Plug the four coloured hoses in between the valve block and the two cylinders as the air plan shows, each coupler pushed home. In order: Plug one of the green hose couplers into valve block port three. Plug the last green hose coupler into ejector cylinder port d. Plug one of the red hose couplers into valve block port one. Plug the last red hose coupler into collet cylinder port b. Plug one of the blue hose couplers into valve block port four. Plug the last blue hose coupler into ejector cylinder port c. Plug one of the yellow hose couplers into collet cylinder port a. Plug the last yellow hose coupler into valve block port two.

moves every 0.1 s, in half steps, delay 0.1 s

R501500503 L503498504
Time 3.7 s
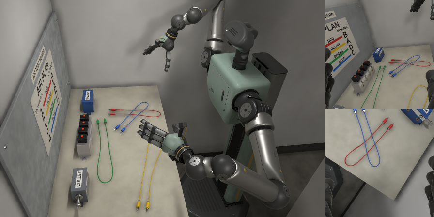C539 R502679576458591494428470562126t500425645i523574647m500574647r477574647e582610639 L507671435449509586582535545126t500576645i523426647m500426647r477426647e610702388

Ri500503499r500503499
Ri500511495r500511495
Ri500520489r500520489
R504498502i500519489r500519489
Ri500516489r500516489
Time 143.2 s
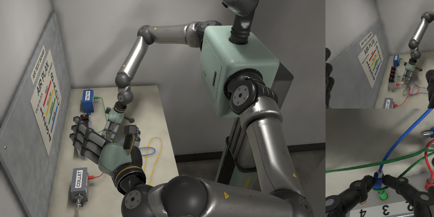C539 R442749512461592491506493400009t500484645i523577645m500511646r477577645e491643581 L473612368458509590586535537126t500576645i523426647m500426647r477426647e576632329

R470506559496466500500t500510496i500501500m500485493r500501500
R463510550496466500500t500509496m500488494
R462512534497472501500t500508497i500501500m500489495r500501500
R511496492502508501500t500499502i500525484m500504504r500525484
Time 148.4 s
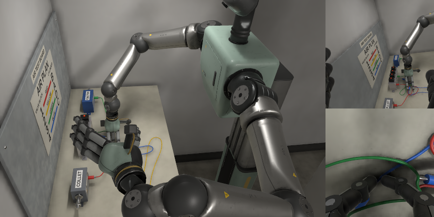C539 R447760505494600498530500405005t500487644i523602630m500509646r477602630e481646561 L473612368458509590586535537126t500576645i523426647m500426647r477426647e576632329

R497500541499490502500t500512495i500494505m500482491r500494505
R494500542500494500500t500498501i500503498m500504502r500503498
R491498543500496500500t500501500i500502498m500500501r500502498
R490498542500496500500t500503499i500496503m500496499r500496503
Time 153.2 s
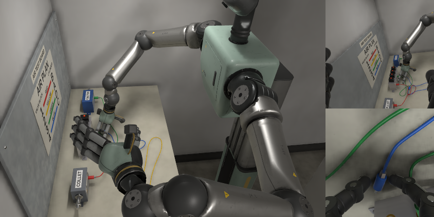C539 R434760520476597504483500401024t500479645i523602629m500520647r477602629e486648570 L474612368458509590586535537126t500576645i523426647m500426647r477426647e576632329

R501508503
R501498503
hold
hold
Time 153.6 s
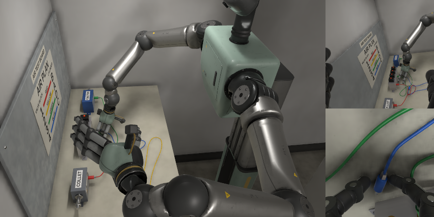C539 R434760521476597504483500401024t500478645i523602629m500520647r477602629e486648570 L474612368458509590586535537126t500576645i523426647m500426647r477426647e576632329

hold
hold
hold
Rt500503500m500496500
Rt500505500m500495500
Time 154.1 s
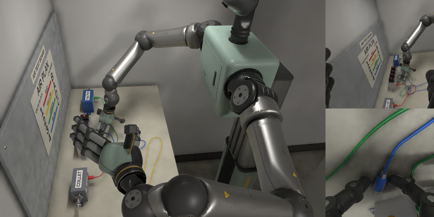C539 R434760520476597504483500401023t500479645i523602629m500519647r477602629e486648570 L474612368458509590586535537126t500576645i523426647m500426647r477426647e576632329

Rm500495500
Rt500505500m500495500
Rt500505500m500495500
Rt500502500m500499500
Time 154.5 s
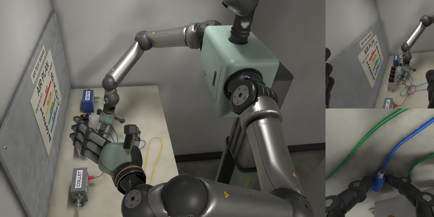C539 R434760520476597504483500401013t500484645i523602629m500514647r477602629e486648570 L473612368458509590586535537126t500576645i523426647m500426647r477426647e576632329

Rt500506498i500499501m500490496r500499501
Rt500511495i500495504m500482492r500495504
Rt500515493i500494505m500476488r500494505
R502500501i500494505m500478490r500494505
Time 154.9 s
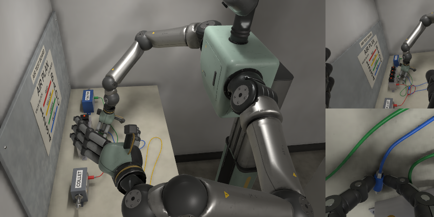C539 R434760520476597504483500401008t500486644i523599633m500511646r477598633e486648570 L473612368458509590586535537126t500576645i523426647m500426647r477426647e576632329

Rt500514494i500494505r500494505
Ri500494505r500494505
Ri500493505r500493505
R504492502
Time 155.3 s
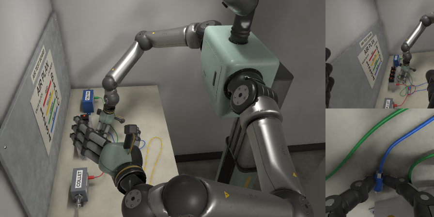C539 R434760520476597504483500401008t500486644i523592638m500511646r477592638e486648570 L474612368458509590586535537126t500576645i523426647m500426647r477426647e576632329

R505484503
R502474505497498501500i500497502r500498501
R503470506496494500500i500497502r500498501
R503468506493486501500r500497502
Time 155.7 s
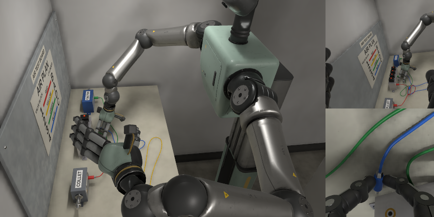C539 R435755521476597501487498401008t500486644i523587641m500511646r477587641e487646573 L473612368458509590586535537126t500576645i523426647m500426647r477426647e576632329

R500470509491476500500i500499500r500496502
R495480509491470500500
R491488509491466500500i500499500r500499501
R488496510491462500500i500496502r500498501
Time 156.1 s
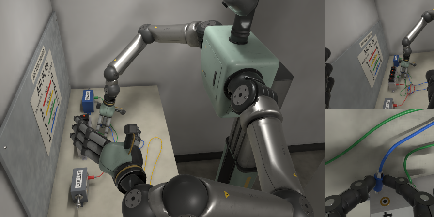C539 R433751522477597491507492401008t500486644i523586642m500511646r477584643e490642579 L474612368458509590586535537126t500576645i523426647m500426647r477426647e576632329

R486502509494464499500i500495502r500499500
R487504504498474499500i500495502r500501499
R487502500500486500500i500496502r500499500
R491500500
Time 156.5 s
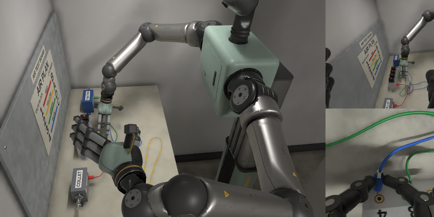C539 R430752522480597484527490404008t500486644i523580644m500511646r477583643e489641579 L473612368458509590586535537126t500576645i523426647m500426647r477426647e576632329

hold
R503498504499500502500i500498501r500497501
hold
Ri500499500r500497501
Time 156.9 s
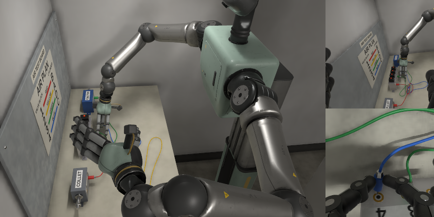C539 R429752522479596484527490404008t500486644i523578645m500511646r477579644e490641580 L474612368458509590586535537126t500576645i523426647m500426647r477426647e576632329

hold
hold
hold
R500498500
R497498496
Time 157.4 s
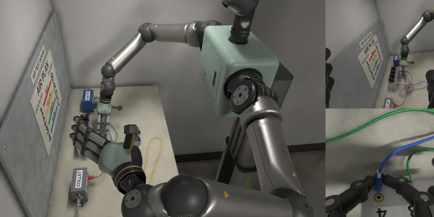C539 R429752522479596484527490404008t500486644i523577645m500511646r477578645e489642579 L473612368458509590586535537126t500576645i523426647m500426647r477426647e576632329

R496498495
R495500497
R494500499
R494498499
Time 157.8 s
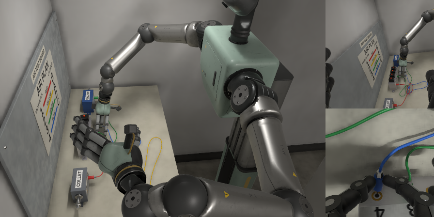C539 R428752521479596484527490404008t500486644i523577645m500511646r477578645e489642578 L473612368458509590586535537126t500576645i523426647m500426647r477426647e576632329

R494498499
R496498500e492494489
R497498501
R495498502
